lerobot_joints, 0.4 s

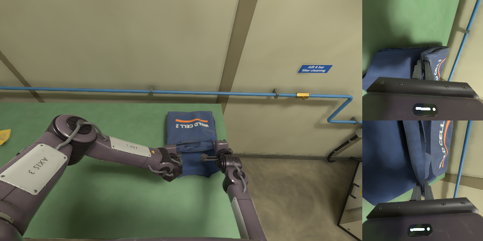R joints -5 -8 1 80 0 -25 80, 563 -169 886, 75 6 -65, 65 5 76, 8. L joints 66 8 -131 73 -18 -57 59, 542 49 885, 75 6 -66, 65 5 75, 6. Torso joints 940. Base. Head 0 52. Camera 132 0 1644, 61 0 -79, 0 -100 0
{"right_j1.pos": -5.5, "right_j2.pos": -7.7, "right_j3.pos": 1.3, "right_j4.pos": 79.5, "right_j5.pos": -0.1, "right_j6.pos": -24.9, "right_j7.pos": 79.9, "right_grip.pos": 7, "left_j1.pos": 65.6, "left_j2.pos": 8.0, "left_j3.pos": -131.3, "left_j4.pos": 72.6, "left_j5.pos": -18.0, "left_j6.pos": -57.3, "left_j7.pos": 58.8, "left_grip.pos": 6, "t1.pos": 940.3, "forward.pos": 0.0, "left.pos": 0.0, "turn_left.pos": 0.0, "pan.pos": 0.0, "tilt.pos": 51.9}

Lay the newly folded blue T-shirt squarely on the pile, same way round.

{"right_j1.pos": -10.2, "right_j2.pos": -6.9, "right_j3.pos": 0.4, "right_j4.pos": 81.7, "right_j5.pos": -0.1, "right_j6.pos": -23.1, "right_j7.pos": 80.6, "right_grip.pos": 4, "left_j1.pos": 63.7, "left_j2.pos": 8.1, "left_j3.pos": -132.5, "left_j4.pos": 74.9, "left_j5.pos": -16.8, "left_j6.pos": -60.2, "left_j7.pos": 59.6, "left_grip.pos": 3, "t1.pos": 940.4, "forward.pos": 0.1, "left.pos": 0.1, "turn_left.pos": 0.0, "pan.pos": 0.0, "tilt.pos": 52.0}
